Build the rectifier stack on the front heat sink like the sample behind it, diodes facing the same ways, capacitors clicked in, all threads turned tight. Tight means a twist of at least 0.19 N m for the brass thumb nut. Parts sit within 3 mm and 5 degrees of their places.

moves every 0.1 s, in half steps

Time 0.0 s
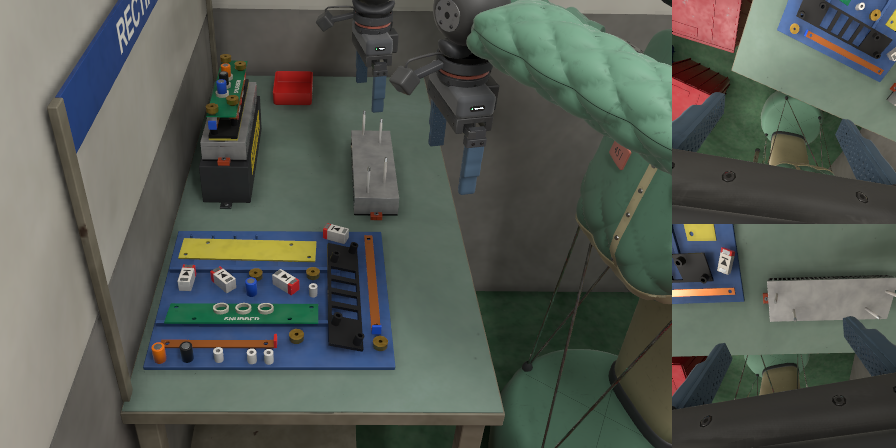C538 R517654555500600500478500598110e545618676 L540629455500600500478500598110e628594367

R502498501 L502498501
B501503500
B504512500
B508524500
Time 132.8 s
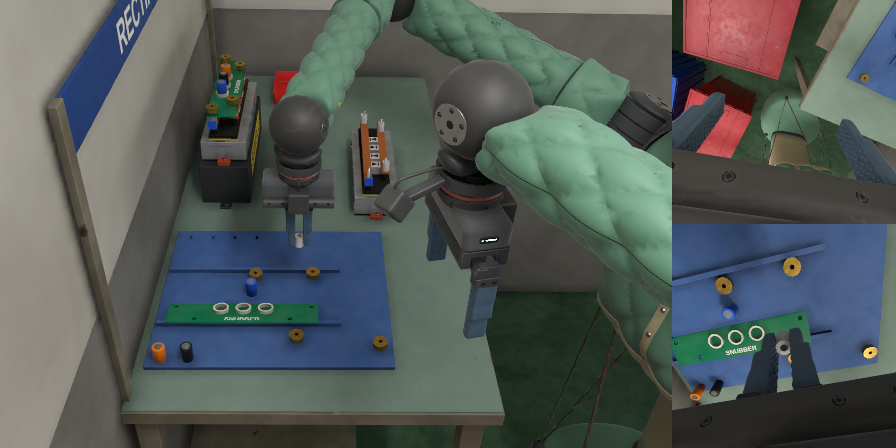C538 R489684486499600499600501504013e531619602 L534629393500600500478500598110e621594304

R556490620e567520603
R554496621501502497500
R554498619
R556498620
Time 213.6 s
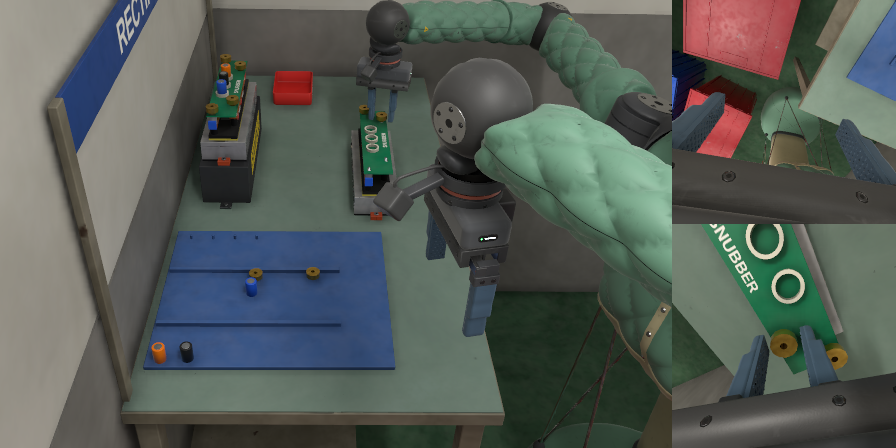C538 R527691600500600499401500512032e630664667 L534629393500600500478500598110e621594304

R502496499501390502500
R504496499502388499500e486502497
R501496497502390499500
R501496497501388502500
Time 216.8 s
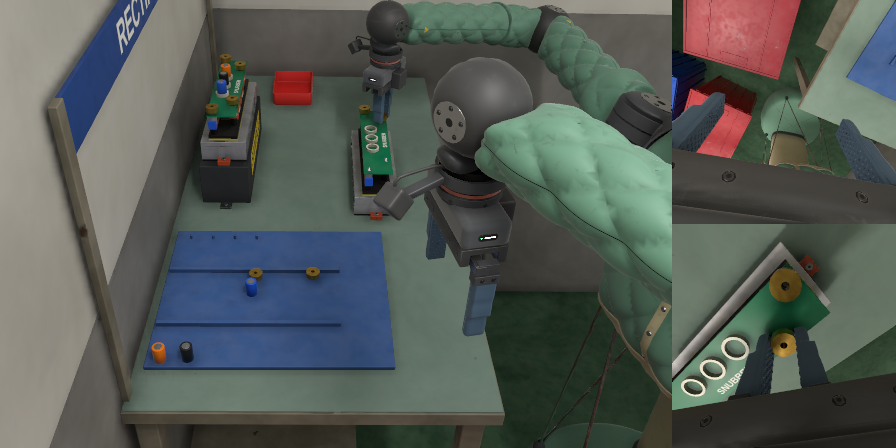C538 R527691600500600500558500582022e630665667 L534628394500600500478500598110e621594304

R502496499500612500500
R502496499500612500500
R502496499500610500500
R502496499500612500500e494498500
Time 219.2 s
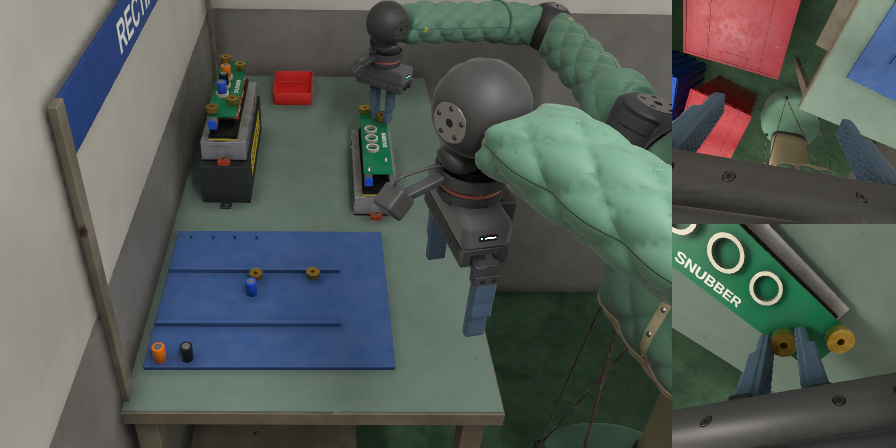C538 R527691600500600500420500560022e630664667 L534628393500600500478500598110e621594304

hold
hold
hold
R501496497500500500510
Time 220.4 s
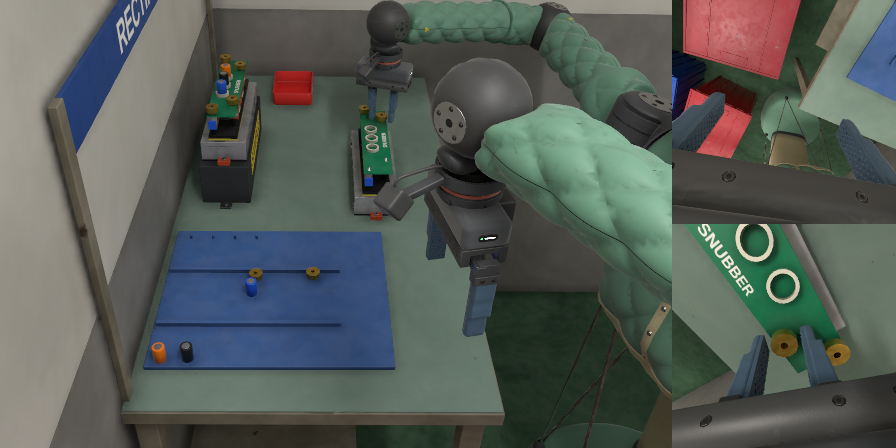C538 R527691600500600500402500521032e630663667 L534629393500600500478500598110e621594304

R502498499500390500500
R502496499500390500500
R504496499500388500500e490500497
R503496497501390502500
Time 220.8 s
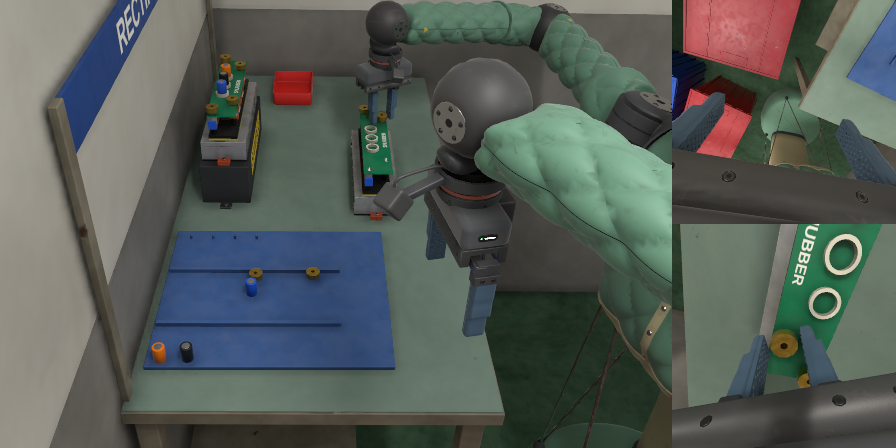C538 R527691600500600500412500453032e630664667 L534629393500600500478500598110e621594304

R501496497501388502500
R502498499502390499500e489502500
R502494499500388500500
R502496499501390502500
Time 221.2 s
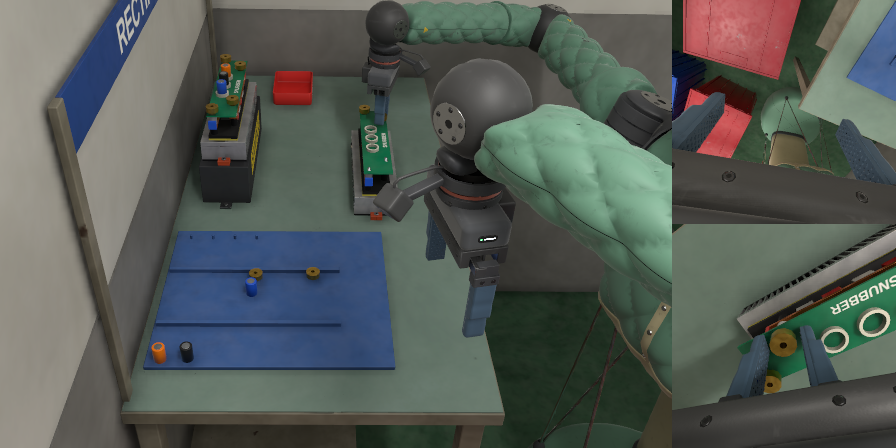C538 R527691600500600500475500403032e630664667 L534629393500600500478500598110e621594304

R504496499501390502500e493500498
R504496499500386500500
R502496499500390500500
R501496497500390500500e492500501
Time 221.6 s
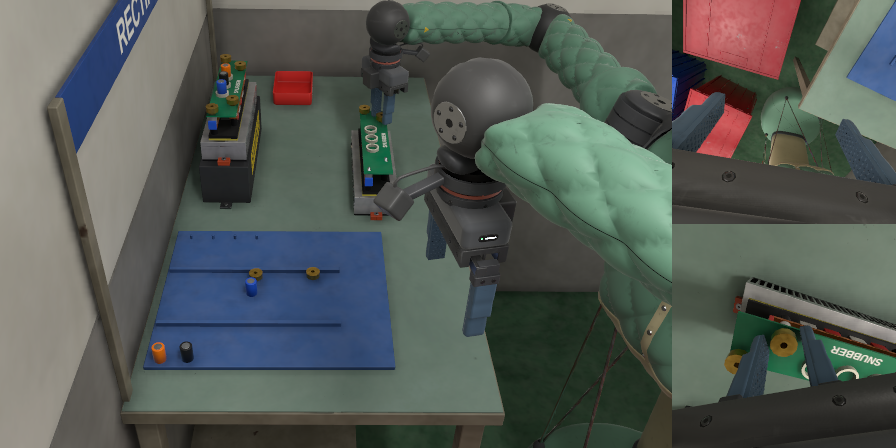C538 R527691600500600500553500415032e630664667 L534629394500600500478500598110e621594304

R501496497500390500500
R502498499500390500500
R502496499501388502500e496500500
R504498499501386502500
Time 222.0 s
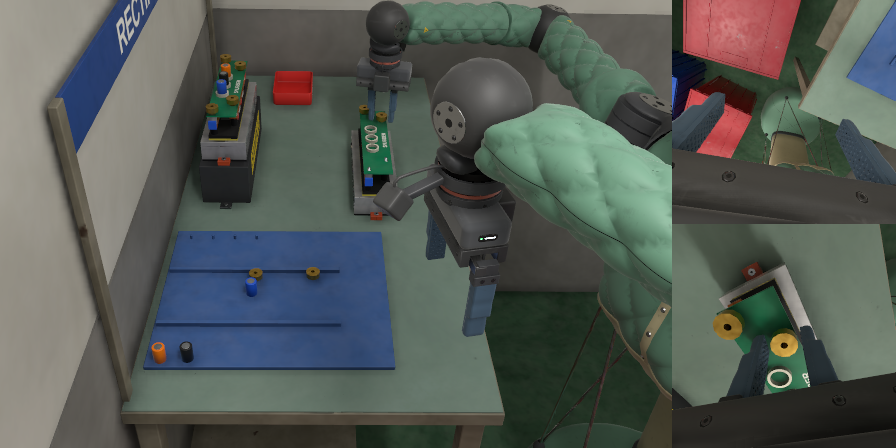C538 R527691600499600500600501491032e630665667 L534628394500600500478500598110e621594304

R504496499501390502500
R504496499502388499500e489498498
R502496499502388499500
R499496498500388500500e492502501
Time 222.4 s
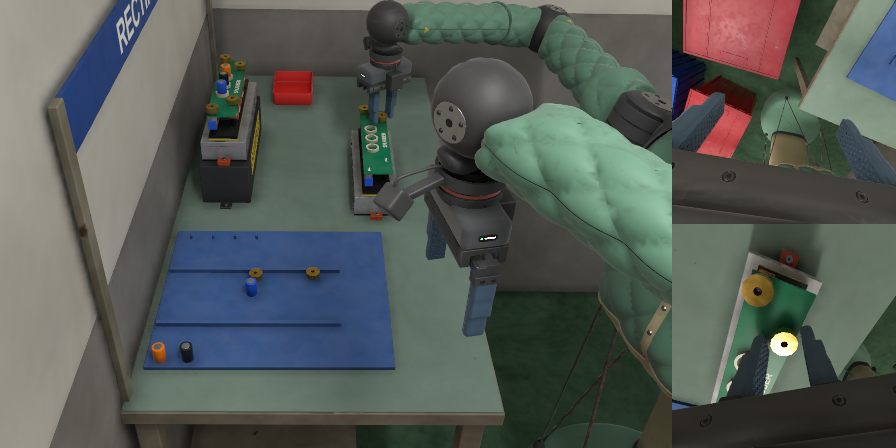C538 R527691600500600500574500567032e630665667 L534629393500600500478500598110e621594304

R502498499500388500500
R504496499500390500500
R504494499500392500500e494500500
R504496499502406499500
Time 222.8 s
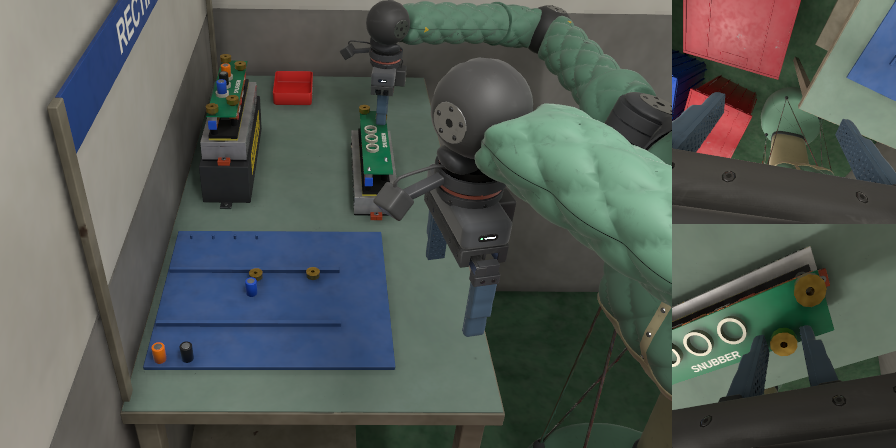C538 R527691600500600499513501599032e630665667 L534629394500600500478500598110e621594304

R501496497503426501468
R501498497501454502500
R502498499
hold
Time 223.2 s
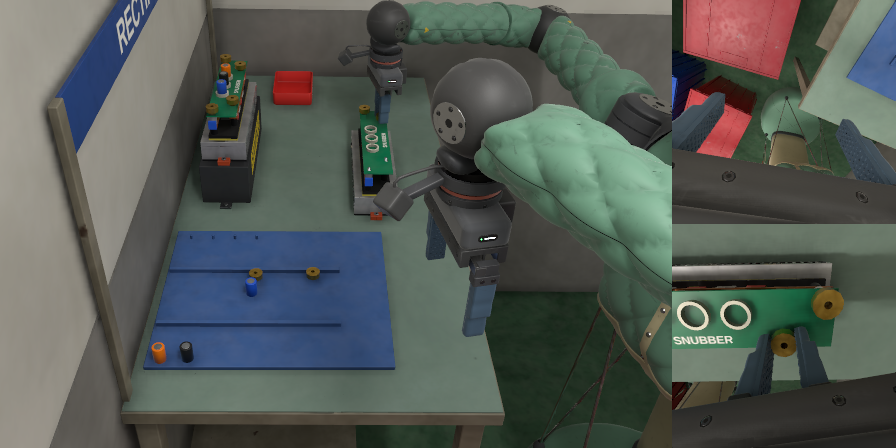C538 R527691600499600500477500597022e630665667 L534629394500600500478500598110e621595304

R504498499500504500500
R504498499500526500500
R504498499500552500500e490500497
R504498499500580500500
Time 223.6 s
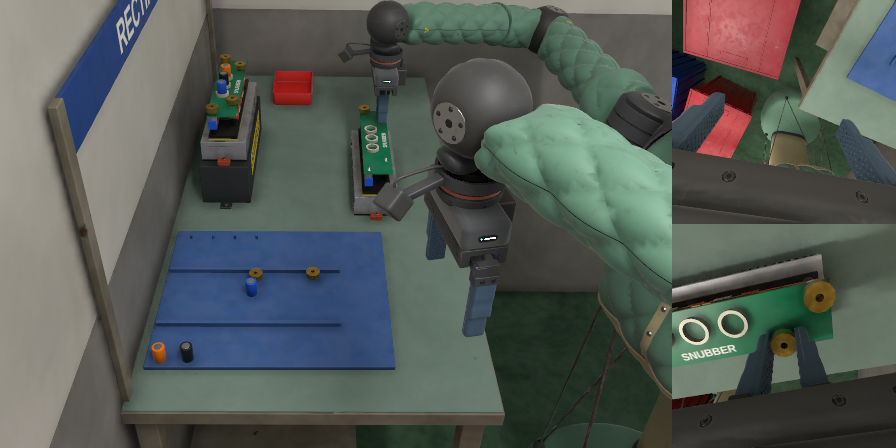C538 R527691600499600500502500600022e630665667 L534628393500600500478500598110e621594304

R503498497500600500500
R503498497498612501500e491500499
R503498497498612501500
R504498499498612501500
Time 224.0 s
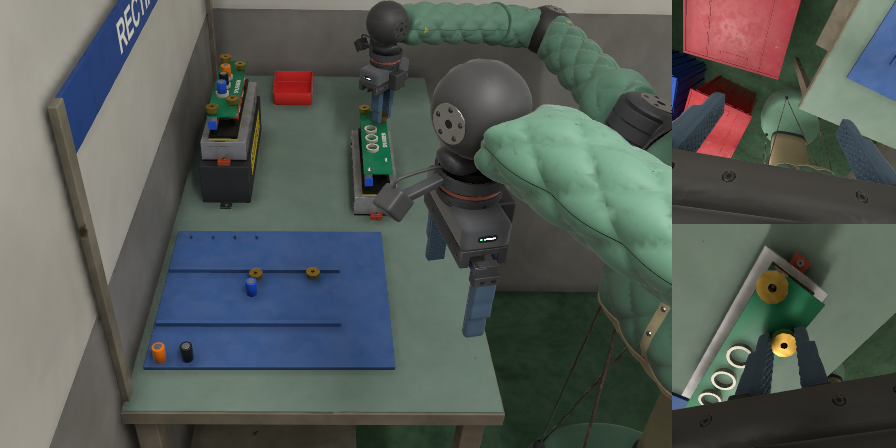C538 R527691600500600501573500568022e629665667 L534629394500600500478500598110e621594304

R503498497498614501500e490498497
R503498497498614501500
R503498497498614501500
R503498497498612501500e493496498
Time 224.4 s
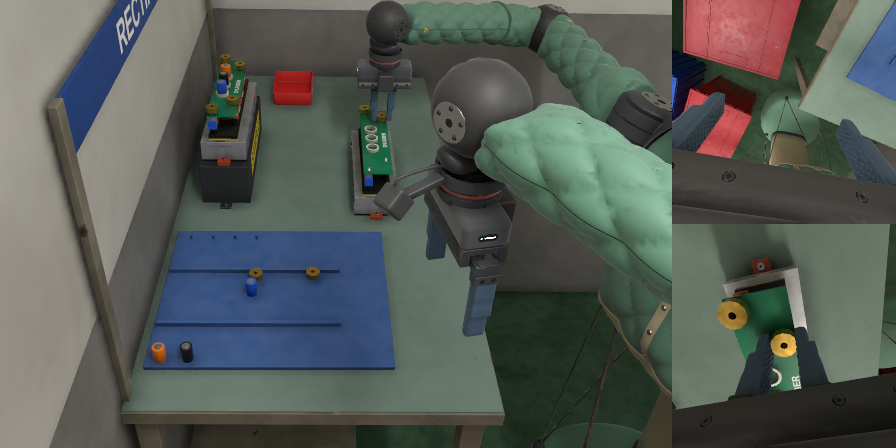C538 R527691600500600501600500494022e630664667 L534629394500600500478500598110e621594304

R503498497500614500500
R503498497498614501500e490500497
R503498497498614501500
R501498497500614500500
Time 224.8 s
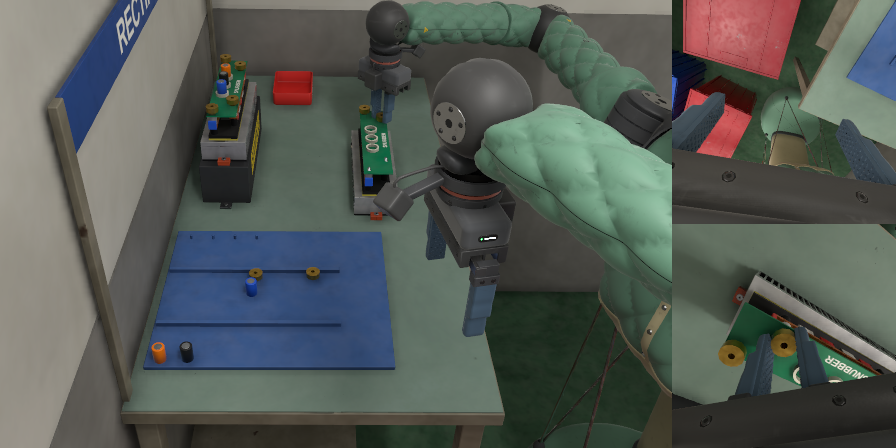C538 R527691600500600500563500422022e630665667 L534629394500600500478500598110e621594304

R501498497500612500500e494498502
R501498497500610500500
R501498497500614500500
R501498497501612502500e496498500
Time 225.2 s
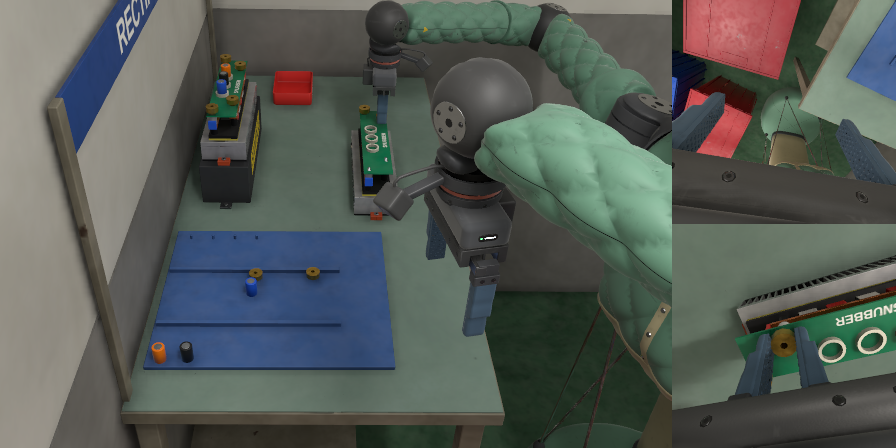C538 R527691600501600500487500401022e629664667 L534628394500600500478500598110e621595304

R501498497501610502500
R501498497501612502500
R501498497500612500500e496500501
R502498499500612500500
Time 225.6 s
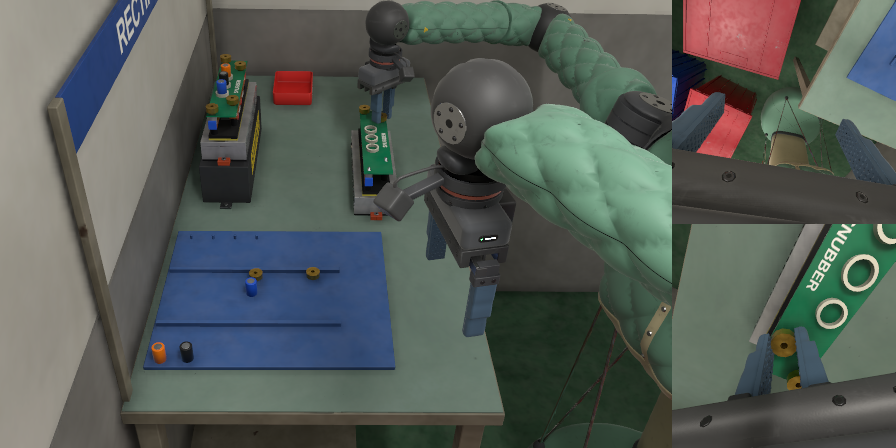C538 R527691600500600500419500442022e630664667 L534629393500600500478500598110e621594304

R502498499500612500500
R502498499500610500500e493500498
R502498499500612500500
R502498499500612500500
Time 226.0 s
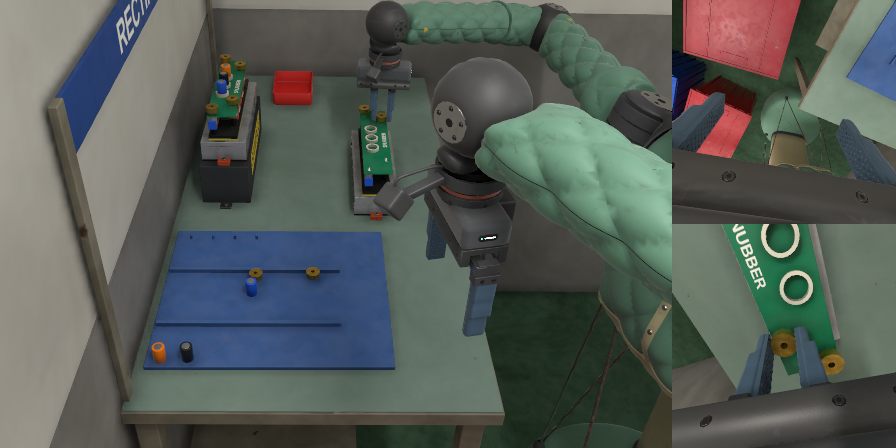C538 R527691600500600500402500519022e630664667 L534628393500600500478500598110e621594304

R502498499500600500500e494498500
R502498499500580500500
R502498499500552500500
hold
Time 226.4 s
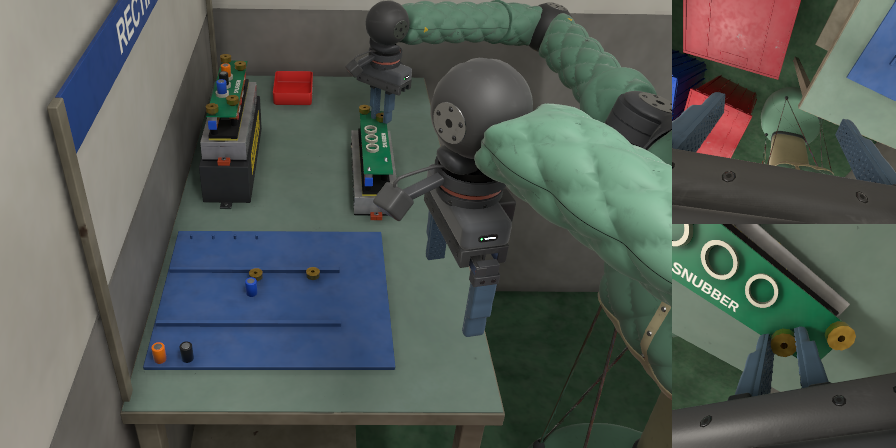C538 R527691600500600500422500562022e630664667 L534629393500600500478500598110e621594304

hold
R504498499500500500510
hold
hold
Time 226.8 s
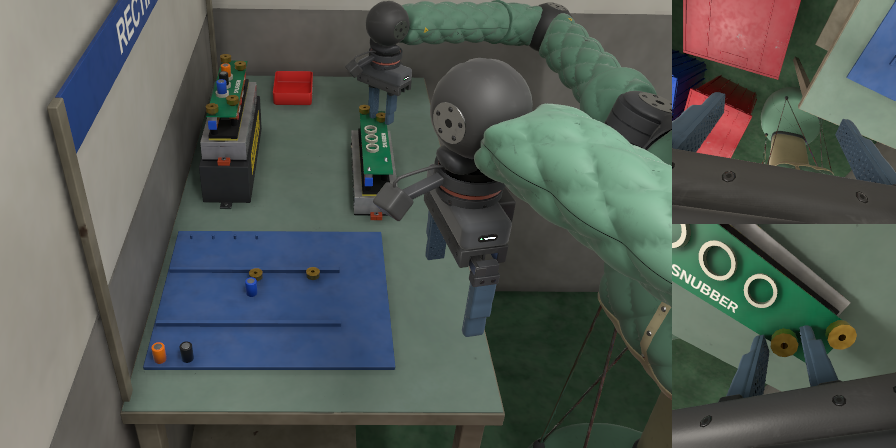C538 R527692600500600500423500564032e630664667 L534629394500600500478500598110e621594304

hold
hold
R501496497501480502500
R501496497501454502500
R502496499500426500500e491502499
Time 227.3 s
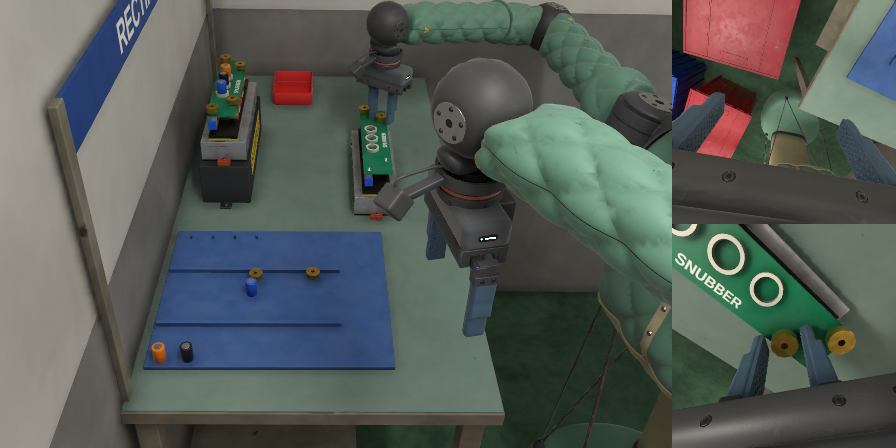C538 R527692600499600500414500551032e630663667 L534629393500600500478500598110e621594304

R502496499500404500500
R502496499500394500500
R504496499501388502500e493502498
R504496499501388502500
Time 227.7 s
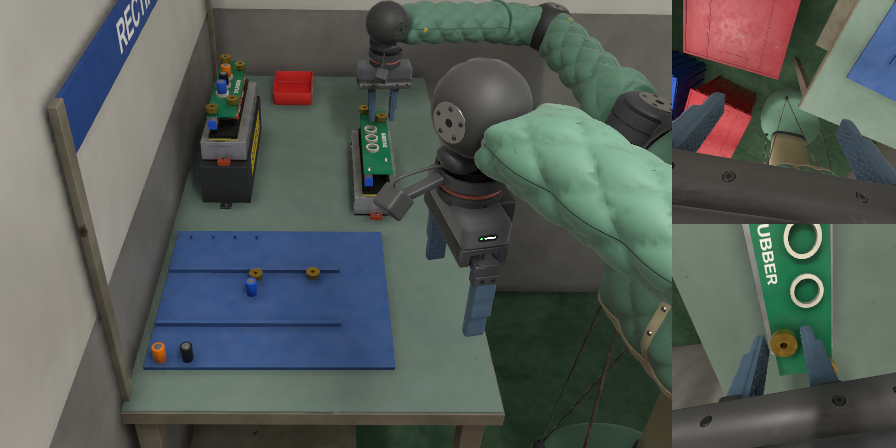C538 R527692600500600499402500480032e630664667 L534629394500600500478500598110e621594304

R502496499503388501500
R501498497502388499500e489498500
R501496497500388500500
R502496499500392500500
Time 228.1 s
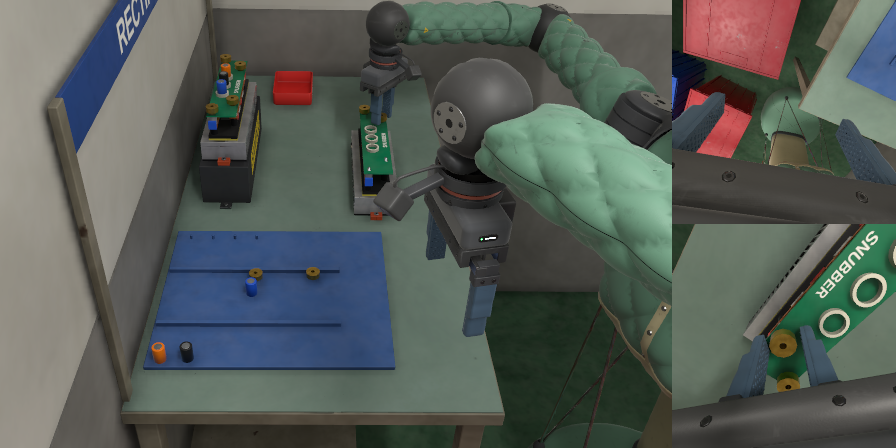C538 R527691600500600500449500414032e630664667 L534629393500600500478500598110e621594304

R504498499500390500500e494502500
R504496499501390502500
R502496499501390502500
R502496499500390500500e494500500
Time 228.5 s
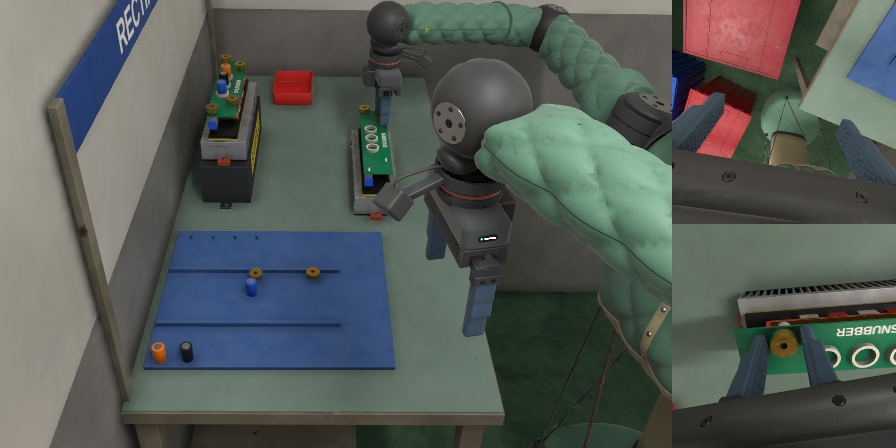C538 R527692600499600500517500401032e630664667 L534629393500600500478500598110e621594304

R501496497500392500500
R501496497500388500500
R504498499502390499500e491500499
R502496499501388502500
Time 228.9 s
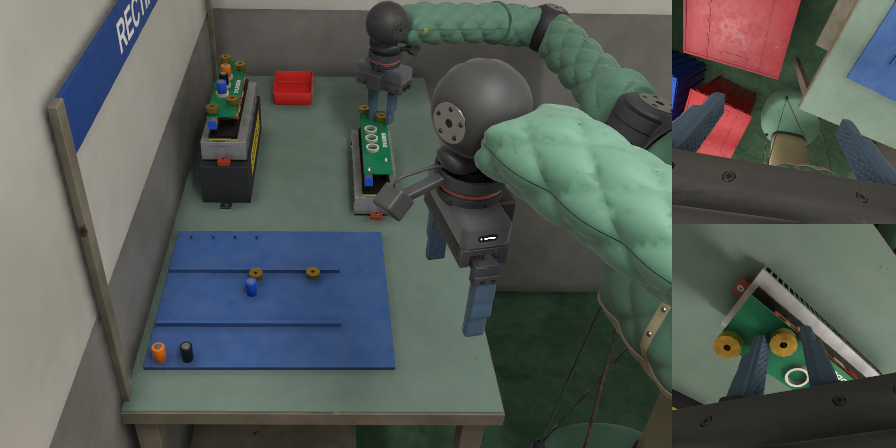C538 R527692600500600500583500444032e630665667 L534629393500600500478500598110e621594304

R502496499501388502500
R504496499500392500500e494500500
R504496499500404500500
R502498499500422500468
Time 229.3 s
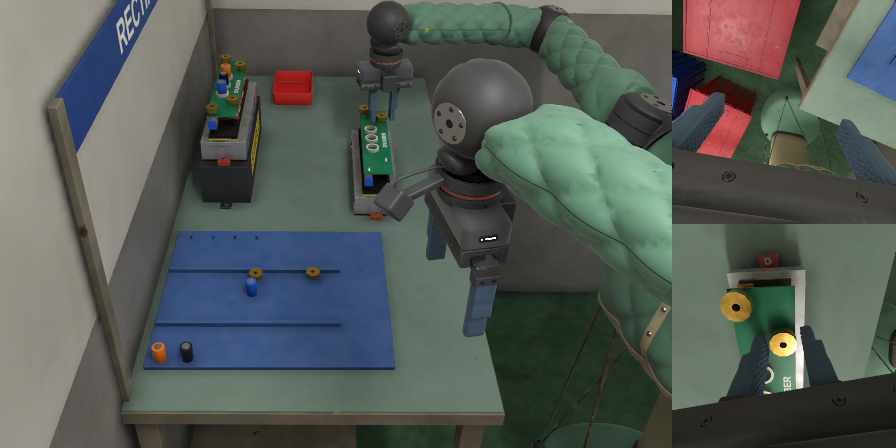C538 R527691600499600500598501520032e630665667 L534629393500600500478500598110e621594304

R502496499502454499500
hold
R501496497
hold
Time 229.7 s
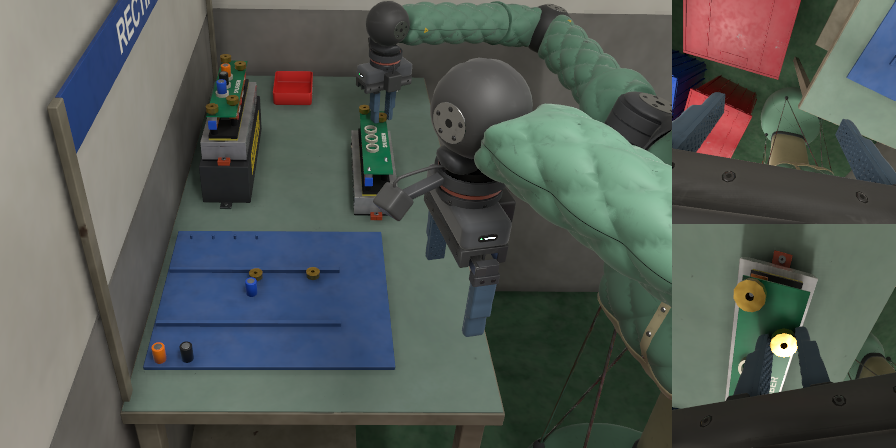C538 R527692600500600500588500547024e630664667 L534629394500600500478500598110e621594304

R501496497500522500500
R502496499500550500500e494506500
R502496499500576500500
R502496499500598500500
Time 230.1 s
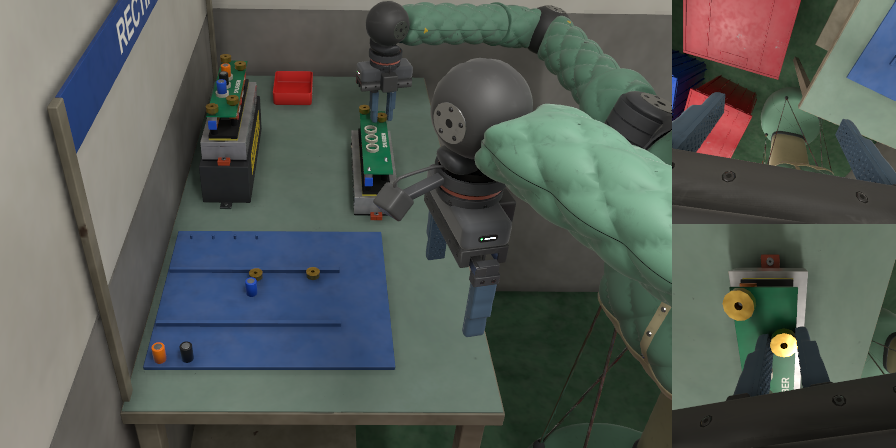C538 R527692600500600500599500516024e630665667 L534629393500600500478500598110e621594304

R501496497500608500500
R501496497500610500500e491498499
R501496497501610502500
R502496499500610500500
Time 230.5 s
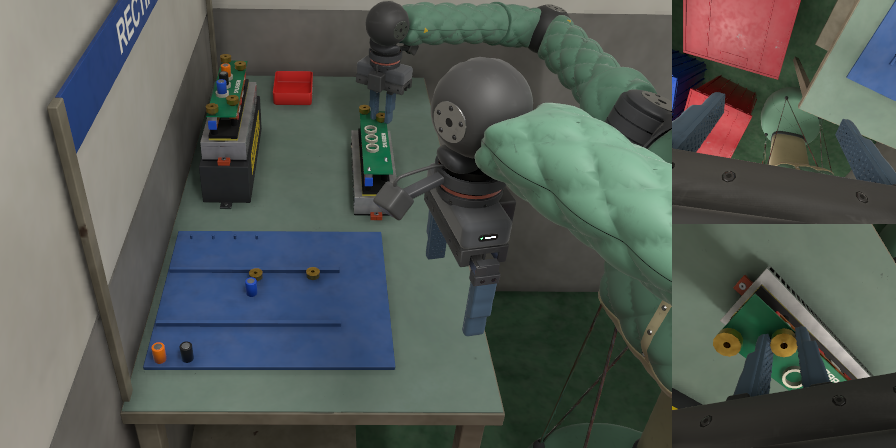C538 R527692600500600500586500449024e630664667 L534628394500600500478500598110e621594304

R504496499500610500500e496500501
R502496499501610502500
R501496497501608502500
R501496497501610502500e491498499
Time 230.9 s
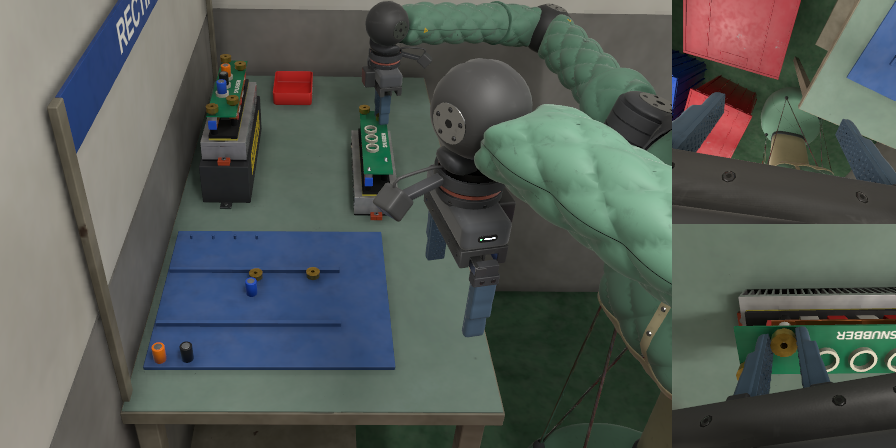C538 R527692600500600500513500401024e630664667 L534629394500600500478500598110e621594304

R501496497500608500500
R502496499500610500500
R504496499500608500500e493498498
R504496499500608500500
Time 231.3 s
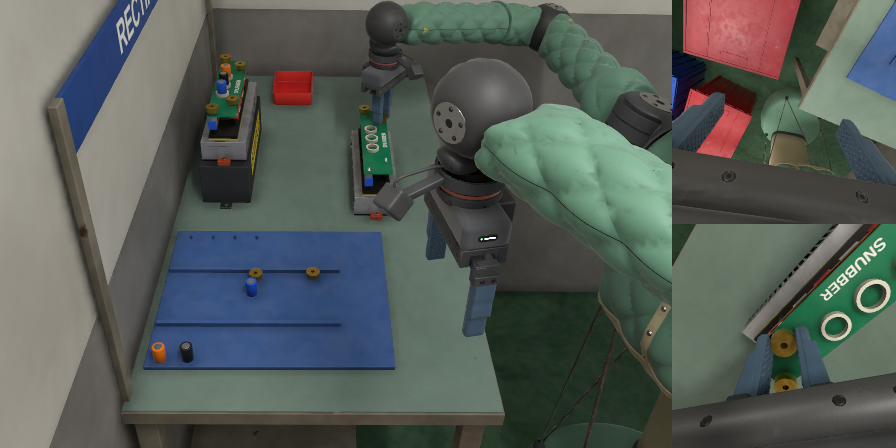C538 R527692600500600500438500422024e630664667 L534629393500600500478500598110e621594304

R503496497500606500500
R501496497500596500500e492498501
R501496497500586500500
R501496497500572500500
